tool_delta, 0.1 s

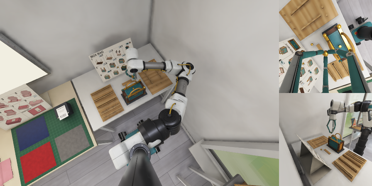R -58 883 488, -3 100 7, -52 4 -85, 14, tips 0 -14 198, 12 7 199, -11 7 199. Base. Camera 1117, 0 93 36, 100 0 0

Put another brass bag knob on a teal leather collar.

R479563495497500475486t500508498i488493495m511493495 B500500500
